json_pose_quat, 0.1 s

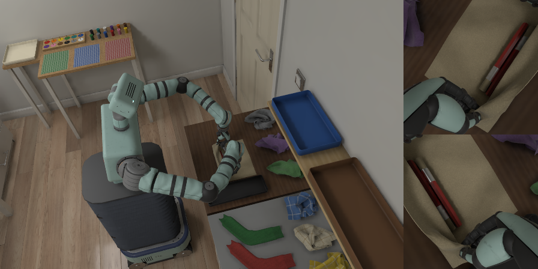R 504 -127 802, -63 -11 -77, 75 13 -64, 0, tips 13 36 103, 17 46 105, 3 44 104. L 505 77 802, -63 11 -77, -76 14 64, 0, tips 13 -38 102, 19 -48 105, 4 -46 103. Base. Camera 283 -1055 2262, 8 64 -76, 97 -22 -9
{"right": {"position": [0.504, -0.127, 0.802], "rotation": [0.220, -0.604, -0.720, 0.262], "gripper": 0.000, "thumb": [0.013, 0.036, 0.103], "index": [0.017, 0.046, 0.105], "middle": [0.003, 0.044, 0.104]}, "left": {"position": [0.505, 0.077, 0.802], "rotation": [0.216, 0.604, -0.722, -0.260], "gripper": 0.000, "thumb": [0.013, -0.038, 0.102], "index": [0.019, -0.048, 0.105], "middle": [0.004, -0.046, 0.103]}, "base": [0.000, 0.000, 0.000]}

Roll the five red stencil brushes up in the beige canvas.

{"right": {"thumb": [0.014, 0.046, 0.098], "index": [0.017, 0.037, 0.101], "middle": [0.003, 0.044, 0.103]}, "left": {"thumb": [0.014, -0.046, 0.099], "index": [0.017, -0.039, 0.102], "middle": [0.004, -0.045, 0.103]}}
